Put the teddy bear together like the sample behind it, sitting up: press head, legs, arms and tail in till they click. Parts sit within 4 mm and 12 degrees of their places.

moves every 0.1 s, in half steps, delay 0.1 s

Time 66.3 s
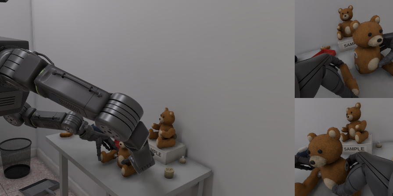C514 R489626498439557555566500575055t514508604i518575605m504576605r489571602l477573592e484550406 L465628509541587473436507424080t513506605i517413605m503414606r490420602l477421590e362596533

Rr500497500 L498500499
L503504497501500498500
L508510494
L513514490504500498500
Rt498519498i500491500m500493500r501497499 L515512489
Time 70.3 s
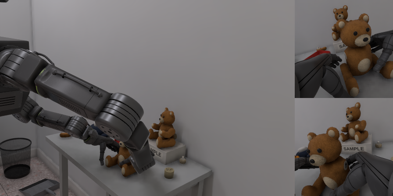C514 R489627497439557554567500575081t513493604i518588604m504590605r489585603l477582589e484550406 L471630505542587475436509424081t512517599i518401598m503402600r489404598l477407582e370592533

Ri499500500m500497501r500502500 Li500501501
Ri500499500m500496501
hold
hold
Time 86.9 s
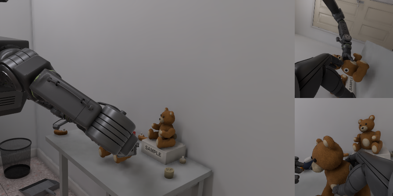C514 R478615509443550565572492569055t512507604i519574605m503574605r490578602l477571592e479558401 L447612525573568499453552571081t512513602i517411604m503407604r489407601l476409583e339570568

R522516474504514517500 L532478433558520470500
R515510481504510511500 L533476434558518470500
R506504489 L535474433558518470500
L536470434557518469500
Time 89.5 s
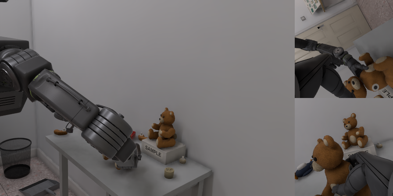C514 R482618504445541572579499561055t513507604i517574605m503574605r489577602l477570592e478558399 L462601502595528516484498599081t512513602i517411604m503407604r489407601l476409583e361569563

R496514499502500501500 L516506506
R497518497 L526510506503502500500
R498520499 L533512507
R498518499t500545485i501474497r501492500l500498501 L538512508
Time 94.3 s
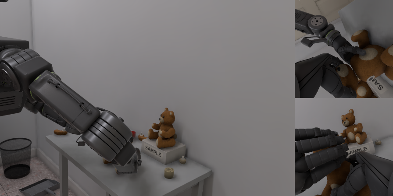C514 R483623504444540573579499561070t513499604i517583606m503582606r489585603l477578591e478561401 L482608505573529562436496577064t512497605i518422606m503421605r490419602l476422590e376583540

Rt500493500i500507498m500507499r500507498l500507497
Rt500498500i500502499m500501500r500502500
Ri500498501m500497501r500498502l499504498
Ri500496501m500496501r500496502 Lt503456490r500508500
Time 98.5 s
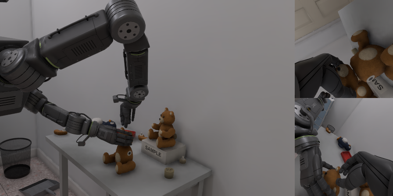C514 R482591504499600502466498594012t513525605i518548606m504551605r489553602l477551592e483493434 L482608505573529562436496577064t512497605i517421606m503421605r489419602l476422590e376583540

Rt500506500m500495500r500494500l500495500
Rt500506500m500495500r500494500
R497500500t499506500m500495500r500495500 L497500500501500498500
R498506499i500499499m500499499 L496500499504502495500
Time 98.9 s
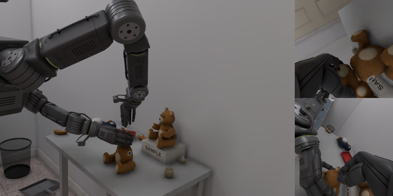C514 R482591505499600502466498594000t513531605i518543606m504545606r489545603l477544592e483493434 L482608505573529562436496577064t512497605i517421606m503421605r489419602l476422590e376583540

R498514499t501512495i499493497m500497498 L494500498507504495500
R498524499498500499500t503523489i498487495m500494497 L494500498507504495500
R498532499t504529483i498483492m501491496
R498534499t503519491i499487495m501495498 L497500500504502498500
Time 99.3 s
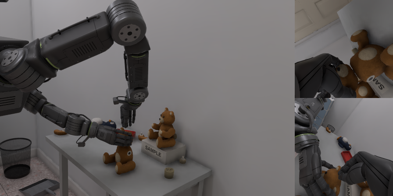C514 R482593505499600502467498594000t512537604i517543606m503542604r489542603l477544592e484494434 L481608505575526562437496578064t512497605i517421606m503421605r489419602l476422590e375584540

R497532497498500499500t502508496i500493497m500498499 L497500500
R497526497t501499500i500498499m498500500
R497524497
R498524499t501502499 Lt502457490r501508501
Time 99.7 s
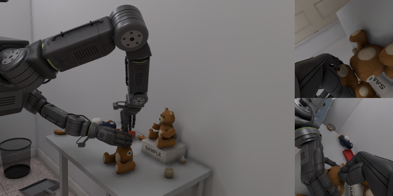C514 R482597505500600501467499594000t512536604i518541605m504540603r489542603l477544592e485498435 L481608505575524561438495578064t511497605i517421606m503421605r489419602l476422590e375584540

R498524499t502517492i499492497m500499500
R500522497t505531482i498484492m500495498
R500512497t507537474i498480488m501492496
R501498498t508535476
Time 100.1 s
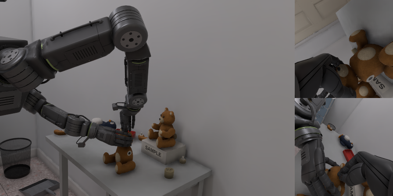C514 R482598504500600501467499594000t511538602i518538604m503539603r489542603l477544592e486498436 L481608505575524561438494578064t512497605i518421606m503420605r490419602l476422590e375584540

R502482501i498482489
R500466500 L497494497
R496456499i498482489 L497492497
R494458498 L496490499
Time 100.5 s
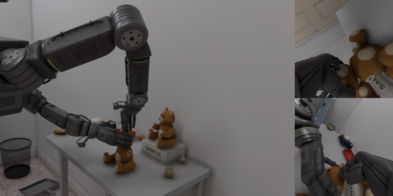C514 R483597505500600501467499594000t511542601i517538604m503540604r489542603l477544592e485497435 L482608505575524561438495578064t512497605i517421606m503420605r490419603l476422590e375584540

R496470499
L497494500
hold
Rt506528480i498484491m501492496 Lt502457490i499524499m502515498r500507500
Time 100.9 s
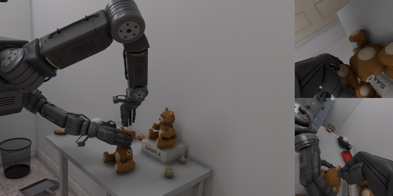C514 R482591504500600501466499594000t511542601i518538604m503540604r489542603l477544592e483492435 L481607505575524561438495578064t512497605i517421606m503420605r490419603l476422590e375583540

Rt504521486i499488494m500494497
R496496499t503514492i500493497m500497499
Rt502505497i501497499m501499501
Rt500495501i501502501m501502502 Lr499508501
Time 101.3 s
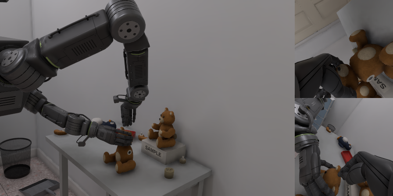C514 R482591504500600501466499594000t511543601i519538604m502540604r489542603l477544592e482492435 L482607505575524561438495578064t513497605i518421606m504421605r490419602l476422590e375583540

hold
Rm500501500
Rt498496501
hold
R497492500t498495501i501501501 L496500499
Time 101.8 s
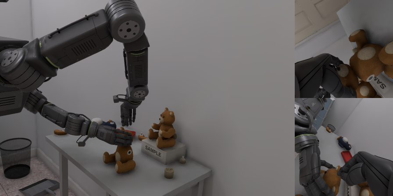C514 R482591504500600501466499594000t512542600i520540605m503541605r489542603l477544592e482492435 L482607505575524561438495578064t513497605i518421606m504421605r489419602l476422590e375583540

R500484497 Lt500470497i499516501m501510500r500505500l500501501
R505472491500504500500t498495501 L496502499t500493500i500504500m500502500r500501500l500500501
R515460481502510501500i501502501 L496504499t500501500i500499500m500499500r500499500l500499500
R531446466505520504500 Lt499501500i500499500m500498500r500498500l500498499
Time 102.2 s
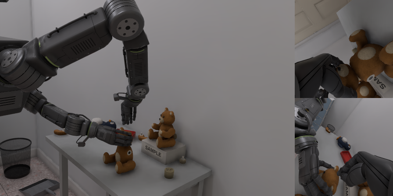C514 R483588504500600501467499595000t512541600i520539605m503541604r489542603l477544592e482491434 L481608505575524561438495578066t514499605i518421606m503420605r489419602l476423591e375584540

R546434447506528505500t497495501 L494502498t499501500i500498500m500498500r500498500l500497499
R561428429509536508500i501502501 Lt499501500i500498500m500498500r500497500l500496499
R570426415511542512500 Lt500508500i500493499m500494500r500495500l500493497
R572428403514548517500 Lt500512498i500488495m500489498r500489497l500489494
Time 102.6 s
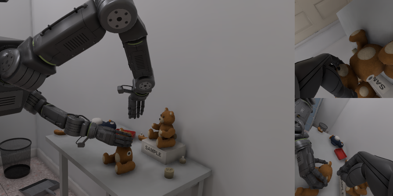C514 R491579496497600505482494598000t512541599i521540605m503540604r489542603l477544592e478486424 L481608504575524561438495578071t513501605i518417606m503417605r489415602l477420590e375584540

R571432395516552521500 Lt500511497i499489495m500490498r500490497l500492495
R563440389518552525500i501502501 L496498499i499494497m500495499r500495498l500495497
R554450387520552532500t497496501 L489496494i500499500r500500501l500497498
R542464389524552540500 L480492486i500502501
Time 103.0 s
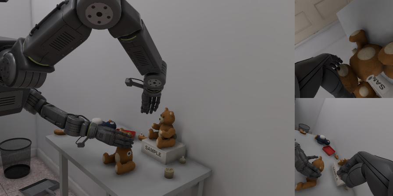C514 R502568480488598517511485598000t512541599i521541605m503540604r489542603l477544592e470484406 L481608504575524561438495578081t513513602i518406601m503407604r489406600l477412586e375584540

R531480396529550547500 L468488476r500501501l499497498
R515498409531546557500m500501501 L454482470497498503500l499497498e489504507
R500518430533540564500t496496501 L445478473496496505500l499497498e487502510
R484536463535532570500 L441472483492494509500
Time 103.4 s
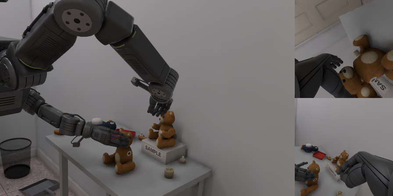C514 R506565465470588537541477588000t512540599i522542606m503540604r489542603l477544592e465488392 L476606501575525561438495578081t513513602i518408602m503407604r489407601l477410585e373585541

R468548497534522575500 L443468497490490512500
R454556534532510575500 L447466514486486517500
R445558561527498571500m500501500 L452466527482482522500
R441552581522490565500 L453468539478480523500
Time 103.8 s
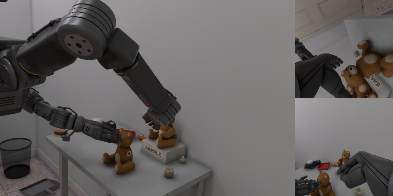C514 R501572465445562555559482579000t512540599i522542606m503540604r489542603l477544592e469499388 L467602501569534564434495575081t513513602i518408602m503407604r489407601l476409584e371584544

R443542588517484555500i499499500 L452468549475478524500
R449532585513482544500 L453472557474476525500
R454522578508482535500 L455476564473472524500
R461514569505482525500 L457482571471470523500
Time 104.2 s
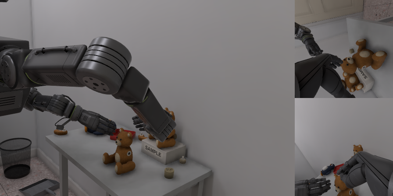C514 R492578479424537554556493583000t512539599i521542606m503540604r489542603l477544592e477517389 L460598508556551565426495567081t513513602i518408602m503407604r489407601l476409584e368583548

R466510563502484520500 L461490576469468521500e476486529
R472508560500484516500e495632509 L467496581469468521500
R472506562499484514500 L471502585469468519500
R470504568496480515500 L477510587470468517500
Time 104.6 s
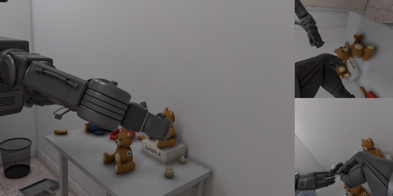C514 R486580488416527547548498588000t512539599i521542606m503540604r489542603l477544592e477538389 L454597520538567563417496555081t513513602i518408602m503407604r489407601l476409584e363581553

R466502573494478513500i499499500 L482514588470468514500t500505497i500495497m500496497r500496497l500497497
R466502573493476512500 L486520589473468511500t501510495i500490494m500490494r500493495l500494495
R467502571492476509500t496496502i499500500m500503502r500501500l500501500 L489524589472470508500t500514491i500485490m500487490r500485489l498487488
R471500567492476506500t496484504i501513503m499514504r499515503l498511502e526532576 L490528588474472507500t497512491i500487490m500486490r500489492
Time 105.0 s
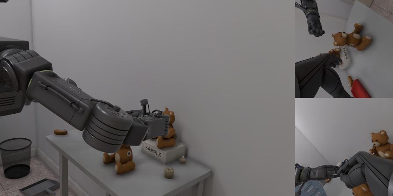C514 R481580499409521535537504593000t512539599i521542606m503540604r489542603l477544592e478554397 L451600534522580556409496540081t514521598i518401598m503401600r489402597l477407582e358580556

R473498561491478505500t496464504i501534502m498537504r498536503l497532499e532504575 L493530587474472507500t499508492r500491493
R478496555492480504500t497456502i501542499m500543501r499538501l500540494e535482570 L497530586475474505500i500496497r500495496l499496495
R482496550490482502500t501464498i500530497r502531496e535470568 L500534585476474504500
R485496547490482500500i497519496m502517497r502516496e534468569 L501536584477474502500
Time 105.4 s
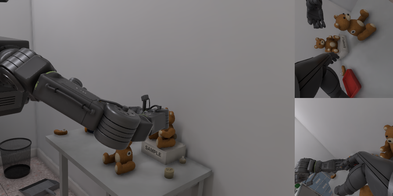C514 R477580509404519523525509597063t508502604i522577608m502578608r488579606l475580590e483557408 L450605548511588547404498527081t512531589i518390590m503389591r489390588l474396571e354579558

R488496547487480497500t502492499l501505497e531462572 L503538585477474502500
R488496550485480496500t502498500e529460578 L504540583479476501500
R492494551484480494500e527454584 L504540581479478501500
R494492552482480493500e524444590 L505538576480480499500
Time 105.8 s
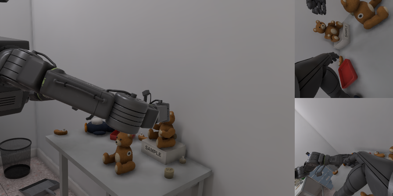C514 R476580516403520511514515598081t511489603i519588605m503589606r489589602l477587587e488552419 L450612561504593536401499513081t512531589i518390590m503389591r489389588l474396571e352579559

R497492551480480489500t501500500e521440597 L504536571483480499500
R500492547482482488500i499501499e515440595 L504530558486484499500
R504492542482484488500e507446586 L501522543490488500500
R505492532486488489500t501500501e503460569 L501512527
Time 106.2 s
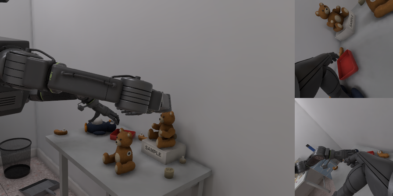C514 R475579524403525498504525597081t512489603i518587605m503589606r489590602l476587586e491543433 L451618571500596527400499503081t512531589i518390590m503389591r489389588l474396571e353578559

R503492521489492491500e499472546 L500506513498496499500
R501494511
hold
hold
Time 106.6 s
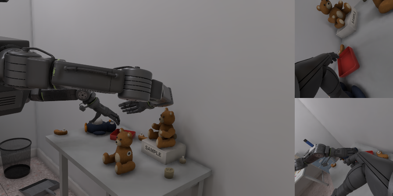C514 R476579527405529492501530595081t513489603i518585605m503589606r489590602l476587586e492538442 L452619574500597526400500501081t512531589i518390590m503389591r489389588l474396571e354578559

hold
hold
L497498500 B502504493
B507513479
B513524460
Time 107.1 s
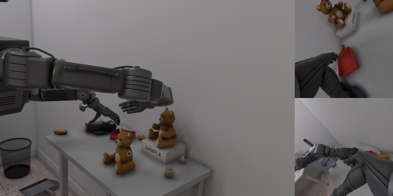C514 R477579527405529492502530595081t513489603i518585605m503589606r489590602l476587586e491537442 L452619573500597526400500502081t512531589i518390590m503389591r489389588l474396571e354578560

B519532446
B522537438
L499500502 B522537438
B519533445
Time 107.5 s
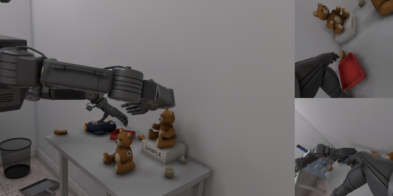C514 R481579524405529506515530594081t513489603i518586605m503589606r489590602l476587586e484537438 L464619574504597525401500516081t512531589i518390590m503389591r489389588l474396571e365578574

B514525458
B508514476
hold
hold
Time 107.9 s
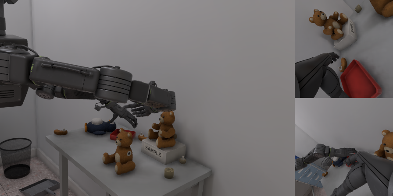C514 R485579521406529518527531591081t513489603i518586605m503589606r489590602l476587586e476537434 L474620572507597524404500528081t512531589i518390590m503389591r489389588l474396571e376578584

hold
hold
hold
hold
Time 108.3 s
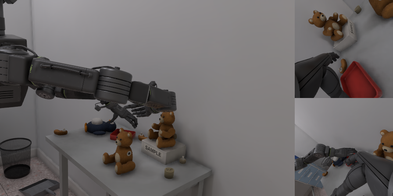C514 R485578520406529518527530591081t513489603i518586605m503589606r489590602l476587586e477537434 L474619571507597525404500528081t512531589i518390590m503389591r489389588l474396571e376578584

hold
hold
hold
hold
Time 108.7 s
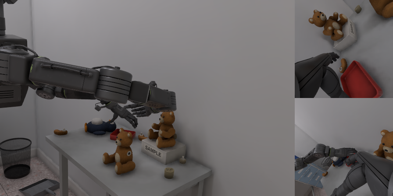C514 R485579520406529518527530591081t513489603i518586605m503589606r489590602l476587586e477537434 L474619572507597525404500528081t512531589i518390590m503389591r489389588l474396571e376578584

hold
L497504500
L497512500
L499524502
L499534504
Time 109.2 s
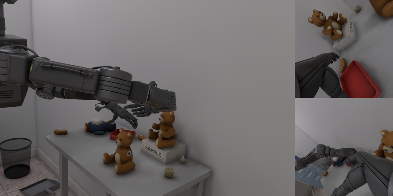C514 R485579520406529518527530591081t513489603i518586605m503589606r489590602l476587586e477537434 L474620572507597525404500528081t512531589i518390590m503389591r489389588l474396571e376578584

L499544507
L499548507
L500548510
L500542510t500498503i500504503m500504503r500503502l501503503
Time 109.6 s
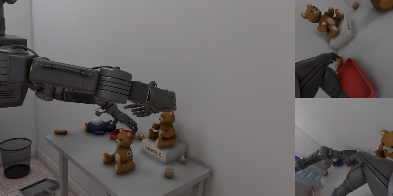C514 R485579520406529518527530591081t513489603i518587605m503589606r489590602l476587586e477537434 L475627573507597525404500528081t512531589i518390590m503389591r489389588l474396571e376580583

L500536510t500492507i500510507m500509507r500509507l502508508
L499528507t500489509i500513509m500513509r500512509l502511510
Lt500490507i500512509m500513509r500512508l500505505
L499508502t501497503i500503503m500506504r500505503l500503503
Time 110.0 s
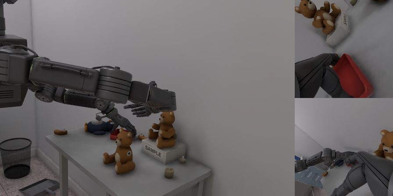C514 R485579520406529518527530591081t513489603i518587605m503589606r489590602l476587586e477537434 L475633574507597525404500528081t512525595i518399597m503400599r489399595l477407582e376581581

L496508502t501503497i500502501m500500499r500500501
Lt501499499i500505501m500500498r500499500
Lt500498500
L496504502t500495502r500503501
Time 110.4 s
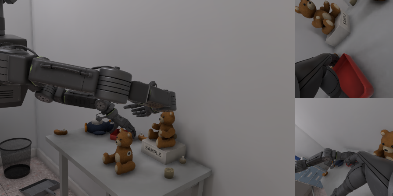C514 R485579520406529518527530591081t513489603i518587605m503589606r489590602l476587586e477537434 L475633574508597525404500528081t512527593i517399597m503400599r489400597l477408583e376581581

Li501503502
L497502500t500499500i501504502m500502501
L499502494500496500500t499501499i501507503m500504501
L502502488500494500500i501508504m500504502
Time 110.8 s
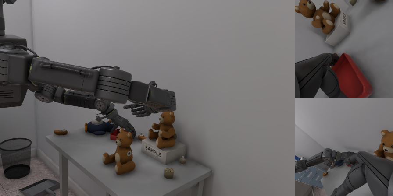C514 R485578520406529518527530591081t513489603i518587605m503589606r489590602l476587586e477537434 L475633574508597525404500528081t512522596i517398596m503400599r489400597l477408583e376582581

L505502475500488500500t500499501
L507502467502484501500t502497502
L508502455502480501500i501508504m500504501
L511502449500478500500
